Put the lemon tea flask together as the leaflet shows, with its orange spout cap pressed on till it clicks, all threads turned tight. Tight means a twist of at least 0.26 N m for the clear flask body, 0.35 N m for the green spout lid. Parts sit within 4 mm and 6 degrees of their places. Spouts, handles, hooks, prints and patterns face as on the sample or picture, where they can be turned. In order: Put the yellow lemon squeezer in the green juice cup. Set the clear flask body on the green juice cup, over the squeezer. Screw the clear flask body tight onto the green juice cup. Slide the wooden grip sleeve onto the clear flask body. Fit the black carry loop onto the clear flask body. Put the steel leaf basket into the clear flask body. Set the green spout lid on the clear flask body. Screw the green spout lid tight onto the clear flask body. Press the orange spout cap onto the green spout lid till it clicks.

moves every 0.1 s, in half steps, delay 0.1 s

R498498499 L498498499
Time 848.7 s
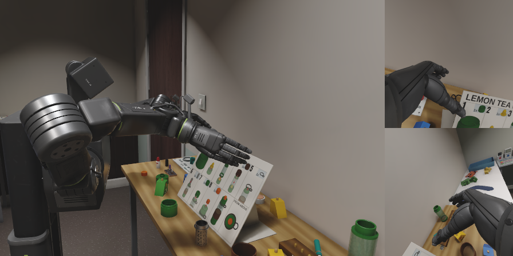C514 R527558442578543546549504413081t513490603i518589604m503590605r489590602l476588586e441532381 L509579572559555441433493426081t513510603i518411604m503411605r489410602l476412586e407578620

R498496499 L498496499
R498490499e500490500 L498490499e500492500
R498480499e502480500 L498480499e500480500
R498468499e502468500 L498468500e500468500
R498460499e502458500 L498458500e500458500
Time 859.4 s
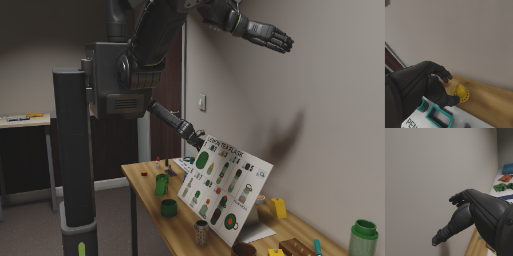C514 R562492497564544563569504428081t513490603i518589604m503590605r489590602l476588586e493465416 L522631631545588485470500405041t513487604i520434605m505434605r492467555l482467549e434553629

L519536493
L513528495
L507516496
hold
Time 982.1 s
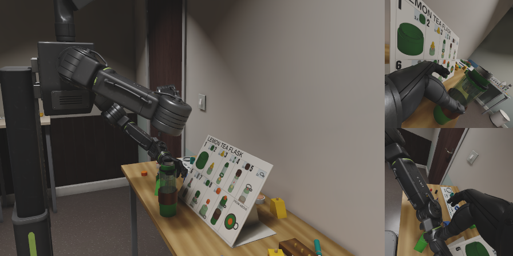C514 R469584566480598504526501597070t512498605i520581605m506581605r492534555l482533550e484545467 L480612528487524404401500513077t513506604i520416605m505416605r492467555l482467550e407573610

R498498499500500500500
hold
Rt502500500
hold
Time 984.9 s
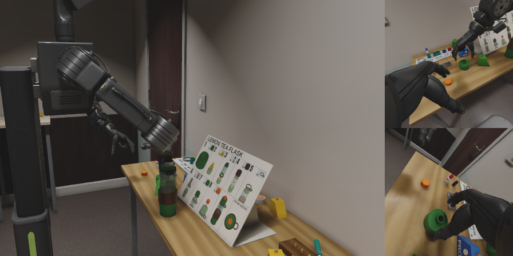C514 R466629581500600500503500600070t513498605i520581605m506581605r492534555l482533550e474562487 L419615596517587453406500466077t513506604i520416605m505416605r492467555l482467550e349529649

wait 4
R501498494 L501500496
hold
L501500496
hold
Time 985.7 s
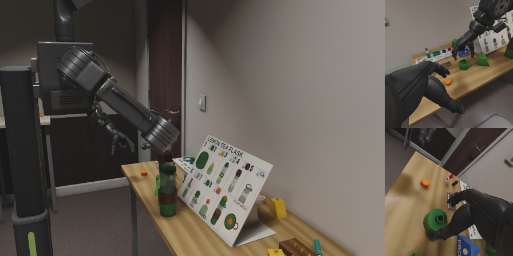C514 R466628581500600500503500600070t513498605i520581605m506581605r492534555l482533550e474562487 L419615596517587453406500466077t513506604i520416605m505416605r492467555l482467550e350529649

R500500498
hold
R500502498
R499516496
R499534496
R497546497
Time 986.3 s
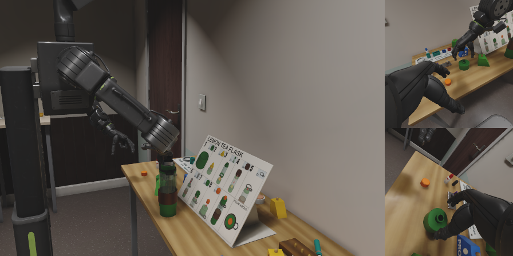C514 R466630581500600500503500600070t513498605i520581605m506581605r492534555l482533550e474563487 L419615596517587453406500466077t513506604i520416605m505416605r492467555l482467550e350529649

R497546497
R497538497
R500530498
R500520498
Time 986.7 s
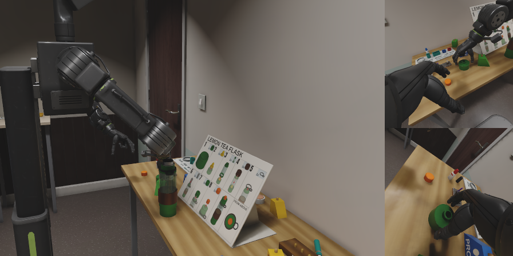C514 R466638581500600500503500600070t513498605i520581605m506581605r492534555l482533550e471566489 L419615596517587453406500466077t513506604i520416605m505416605r492467555l482467550e350529649

hold
hold
R499498496
hold
Rt500502500i500498500m500497500 L499496494500498500500
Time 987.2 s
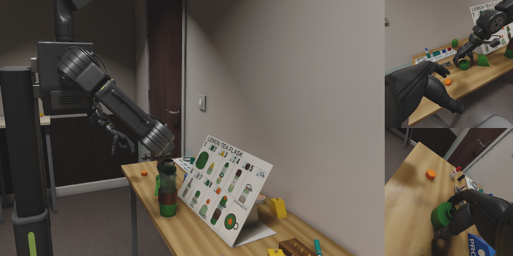C514 R466640581500600500503500600070t513498605i520581605m506581605r492534555l482533550e470566489 L419615596517587453406500466077t513506604i520416605m505416605r492467555l482467550e350529649

Rt500504500i500496500m500495500 L499482478495496497500
Ri500496500m500495500 L498468455491492496500
Rt500504500i500496500m500495500 L496466421484490493500
R500498498500502500500t500503500i500496500m500495500 L495476394482488492500e529554493
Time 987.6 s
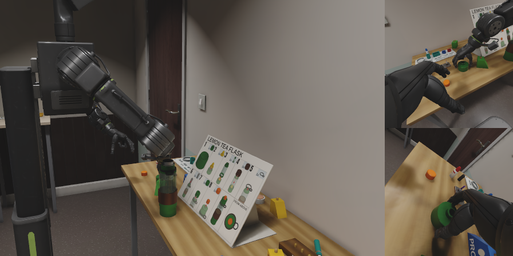C514 R466640581500600500503500600062t513502605i520577605m505576605r492534555l482533550e470566489 L419612592520585451407500464077t513506604i520416605m505416605r492467555l482467550e350530649

Rt499503500i500496500m500495500 L495490374480488492500e544582485
Rt499503500i500496500m500495500 L493496368482488492500e549600474
R500500498502502500500t500503500i500495500m500495500 L493500366481488490500e546612458
Rt500499500i500495500m499500500 L495500366481488490500e542618445
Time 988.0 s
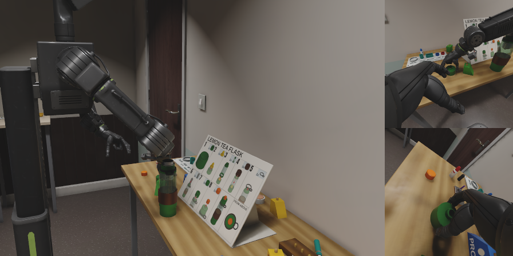C514 R466640581500600500504500600055t512504605i520572605m505571605r492534555l482533550e470566489 L419609570527577443410500457077t513506604i520416605m505416605r492467555l482467550e358546645

Ri500495500m500501500 L504500368481488490500e541620431
R497496497t500504500i500499500m500498500 L517500371479488491500e542616418
R499476496500498500500t501513500i500497500m500494499r500500498l500500499e516484498 L544500383479488489500e550602414
R499454494500492500500t501521498i499493499m500490498l500500498e527472494 L573502399478486487500e558586414
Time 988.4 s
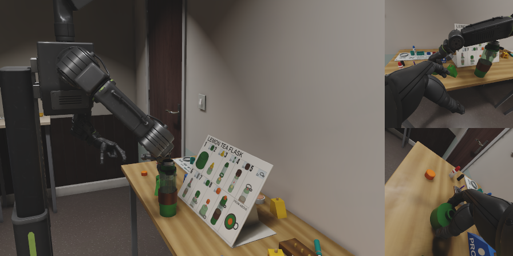C514 R466640581500600500504500600054t512503605i520570605m505570605r492534555l482533550e471566488 L420610548536568437413500450077t513506604i520416605m505416605r492467555l482467550e365567632

R501424487500486500500t501521498i499491499m500490498r500500497l501500498 L598500421480486486500e564566425
R503404479500478500500t501521498i499490499m500489498l501501498 L611502441483488488500e569550434
R505384470500470500500i499489499m500488498r500500498l501501498 L620500453483488490500e570536440
R506374464499466502500r500500498 L621500457483488490500e571530442
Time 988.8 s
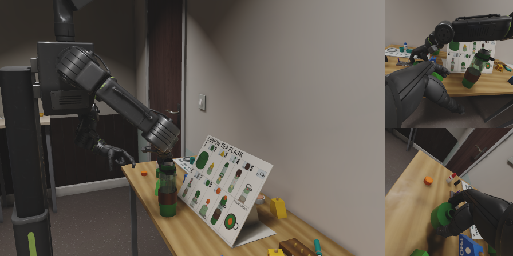C514 R467624578501600501493499600051t513506605i520569605m505570605r492534552l483534547e479557484 L440610533548556432418500443077t513506604i520416605m505416605r492467555l482467550e377577619

R503368462499462502500r500500498l500500498 L618500460485488489500e566524441
R503368460499462502500 L608502462487490489500e562520442
R503366462500462500500m500489498r500500498l500500498 L595500469489490488500e554514448
R503368460500462500500 L578500475489492490500e534514451
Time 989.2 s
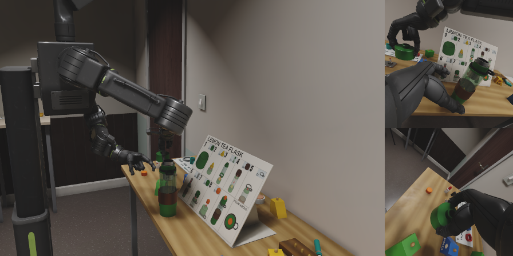C514 R468604572500600500474500596051t513506605i520569605m505569605r492534550l482534545e487541478 L458610526555547431422500438077t513506604i520416605m505416605r492467555l482467550e388581608

R506370455500460500500 L559500482492494494500e512514456
R507378445499458502500t500521498r500501498l500501499 L542500488495496495500e504512466
R511398423499456502500 L523500494
R513422400499454502500 L510500498
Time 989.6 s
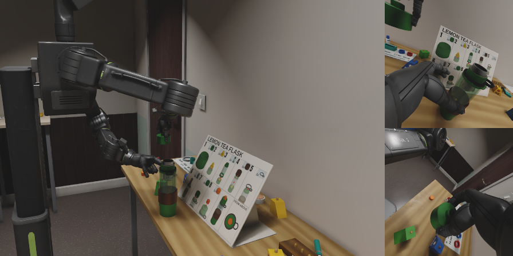C514 R470582564500600501452500588051t513506605i520569605m505569605r492535548l482534544e490529470 L469609523559542431424500435077t513506604i520416605m505416605r492467555l482467550e390583602

R517452383500456500500
R521478372498458500500r499501499
R522500367498460500500 L498500500
R520516368499460502500
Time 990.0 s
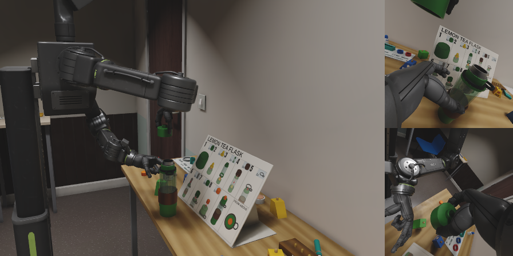C514 R473574543501600501431500572051t513506605i520569605m505570605r492536547l482535543e486526453 L470610522559542431424500435077t513506604i520416605m505416605r492467555l482467550e390583602

R518528378499462502500
R517538389498466500500
R515540408498472500500
R511538425498476500500
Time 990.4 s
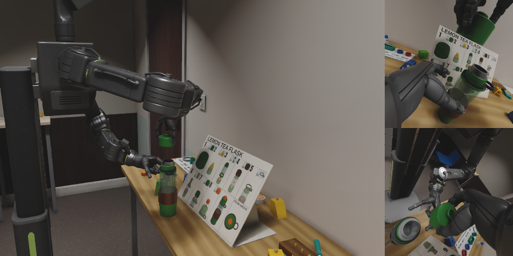C514 R477579522500600501417499556051t513506605i520569605m505570605r491536547l482535543e479526440 L470610522559542431424500435077t513506604i520416605m505416605r492467555l482467550e390583602

R508532447498480500500
R503524462498486500500e493494489
R501514479e497496495
hold
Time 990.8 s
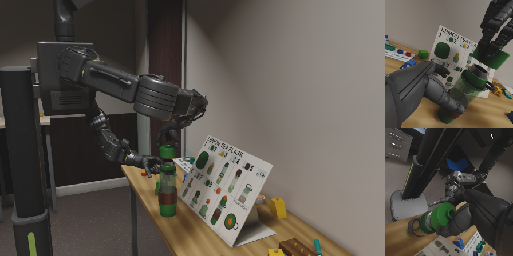C514 R478585513499600500411499546051t513506605i520569605m505570605r491536547l482535543e477526437 L470610522559542431424500435077t513506604i520416605m505416605r492467555l482467550e390583602

R498500499
hold
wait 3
R495500503 L497498503
R495500505 L495498505
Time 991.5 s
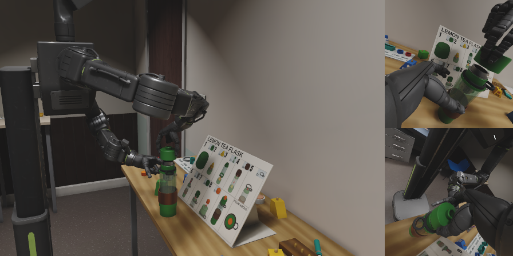C514 R479585512499600500411499546051t513506605i520569605m505570605r491536547l482535543e477526437 L470610522559542431424500435077t513506604i520416605m505416605r492467555l482467550e390583602

hold
hold
hold
hold
L510508483498500500500
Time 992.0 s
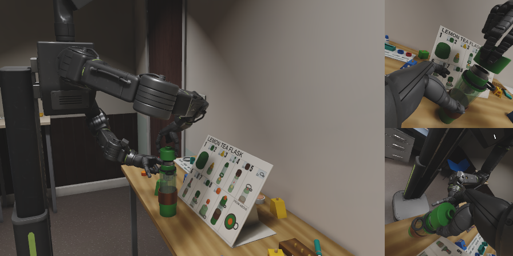C514 R478586513499600500411499546051t513506605i520569605m505570605r491536547l482535543e477526437 L470610523559542431424500435077t513506604i520416605m505416605r492467555l482467550e389583602

L526518469
L533524459498500499500
L533524459e511514442
L527520465e506512447
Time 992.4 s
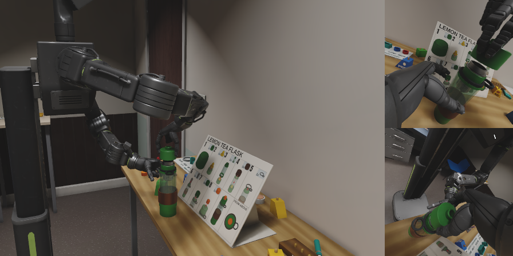C514 R478586513499600500411499546051t513506605i520569605m505570605r491536547l482535543e477526437 L475613517560540431424500435077t513506604i520416605m505416605r492467555l482467550e392585594

L520516473
L510508483
hold
hold
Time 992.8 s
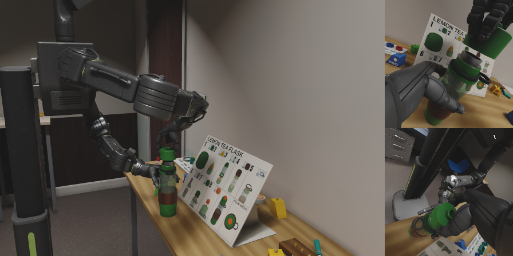C514 R478586513499600500411499546051t513506605i520569605m505570605r491536547l482535543e477526437 L478615513560540430424500435077t513506604i520416605m505416605r492467555l482467550e393586589

hold
L498498500t500497500i500503500m500503500
Lt500495500i500505500m500505500
Lt500495500m500505500
Lt500495500i500504500m500505500
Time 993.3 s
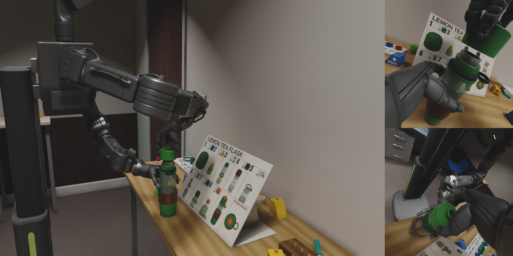C514 R478586513499600500411499546051t513506605i520569605m505570605r491536547l482535543e477526437 L478615513559540431424500435069t513501605i520420605m505420605r492467555l482467550e393586589

Lt500495500i500504500m500505500
Lt500495500i500505500m500505500
Lt500495500i500504500m500505500
Lt500495500i500504500m500501500
Lt500499500i500501500
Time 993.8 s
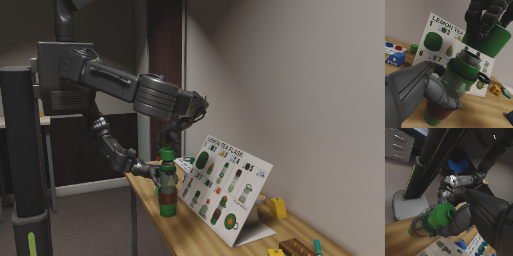C514 R478586513499600500411499546051t513506605i520569605m505570605r491536547l482535543e477526437 L478615513559540431424500435057t513495604i520426605m505425605r492466555l482467549e393586589

Lt500492500i500504500m500504500r500499499l500500499
Lt500484499i500507500m500509499r500500498l500500498
Lt501479499i499510500m500511499r500500497
Ll501500498
Lt501479498i499511500m500512499r500500498l501499498
Lr500500498
Lr500500498l500500498
Lr500500498l500500498
hold
R496500501 Lr500500498l500500498
